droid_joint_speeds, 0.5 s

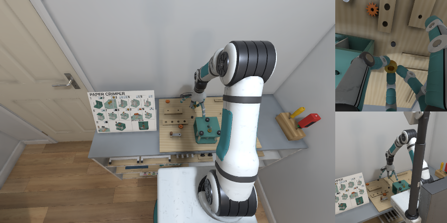R joints 3 34 104 0 41 41, 591 -25 174, 1 0 -100, 72 -70 1, 18, tips 0 -17 146, 89 -29 145, 10 14 146, -10 14 146, -89 -29 145. Torso joints 768. Base. Camera 16 184 905, 59 -3 -81, -5 -100 0

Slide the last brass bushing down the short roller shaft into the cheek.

[0.33, -0.51, 0.69, 0.01, -0.18, 0.68, 0.98, 0.000, 0.000, 0.000, 0.000, 0.000, 0.000, 0.000, 0.000, 0.000, 0.000, 0.000, 0.000, 0.000, 0.000, 0.000, 0.000, 0.000, 0.000, 0.000]
